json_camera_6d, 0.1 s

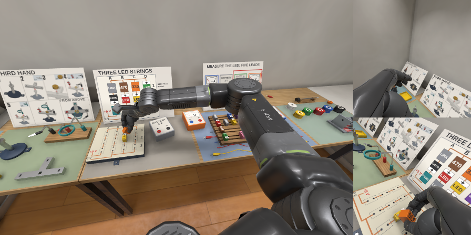R -224 50 589, -27 83 50, -64 -54 55, 12, tips 15 33 125, 23 61 125, 6 60 126, -10 42 56, -22 41 51. L -512 -12 167, -14 -11 98, 92 35 17, 96, tips 15 12 123, 21 -106 124, 4 -106 125, -13 -107 122, -28 -104 102. Base. Head -25 40. Camera 561, 3 -73 -69
{"right": {"position": [-0.224, 0.050, 0.589], "rotation": [-0.717, 0.174, -0.675, -0.644, -0.536, 0.546], "gripper": 0.012, "thumb": [0.015, 0.033, 0.125], "index": [0.023, 0.061, 0.125], "middle": [0.006, 0.060, 0.126], "ring": [-0.010, 0.042, 0.056], "little": [-0.022, 0.041, 0.051]}, "left": {"position": [-0.512, -0.012, 0.167], "rotation": [0.362, -0.931, -0.050, 0.921, 0.349, 0.173], "gripper": 0.096, "thumb": [0.015, 0.012, 0.123], "index": [0.021, -0.106, 0.124], "middle": [0.004, -0.106, 0.125], "ring": [-0.013, -0.107, 0.122], "little": [-0.028, -0.104, 0.102]}, "base": [0.000, 0.000, 0.000], "head": [-0.444, 0.699]}

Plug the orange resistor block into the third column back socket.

{"right": {"position": [-0.233, 0.043, 0.596], "rotation": [-0.623, 0.366, -0.691, -0.767, -0.456, 0.451], "gripper": 0.001, "thumb": [0.017, 0.056, 0.116], "index": [0.022, 0.050, 0.122], "middle": [0.006, 0.048, 0.120], "ring": [-0.011, 0.042, 0.056], "little": [-0.021, 0.040, 0.052]}, "left": {"position": [-0.513, -0.011, 0.167], "rotation": [0.362, -0.931, -0.050, 0.921, 0.349, 0.173], "gripper": 0.096, "thumb": [0.015, 0.012, 0.123], "index": [0.021, -0.106, 0.124], "middle": [0.004, -0.106, 0.125], "ring": [-0.013, -0.107, 0.122], "little": [-0.028, -0.104, 0.102]}, "base": [0.000, 0.000, 0.000], "head": [-0.442, 0.697]}
